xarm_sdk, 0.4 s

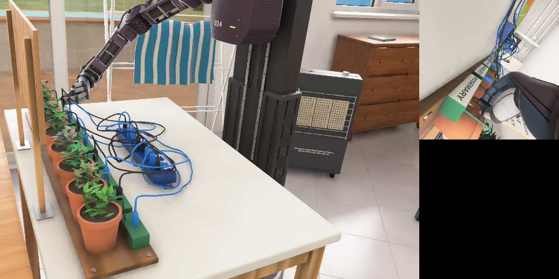R 474 -367 72, 98 8 -18, -8 100 1, 9, tips 13 28 104, 20 50 105, 5 50 105, -9 36 47, -18 35 43. Base. Camera 1027 878 536, -65 -65 -40, -73 68 9
arm.set_servo_cartesian([474.3, -367.5, 72.0, 177.4, 79.8, -178.1])
arm.set_gripper_position(99)
arm.move_thumb(12.6, 27.7, 104.3)
arm.move_index(19.6, 49.9, 104.6)
arm.move_middle(4.7, 49.6, 104.9)
arm.move_ring(-8.7, 35.7, 47.4)
arm.move_little(-18.2, 35.2, 43.0)
base.move(0.0, 0.0, 0.0)

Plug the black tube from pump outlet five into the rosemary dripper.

arm.set_servo_cartesian([473.5, -368.4, 66.1, 177.4, 79.8, -178.1])
arm.set_gripper_position(0)
arm.move_thumb(13.5, 37.2, 101.4)
arm.move_index(18.8, 46.2, 103.7)
arm.move_middle(5.2, 44.8, 102.4)
arm.move_ring(-8.7, 35.8, 47.1)
arm.move_little(-18.0, 34.4, 42.9)
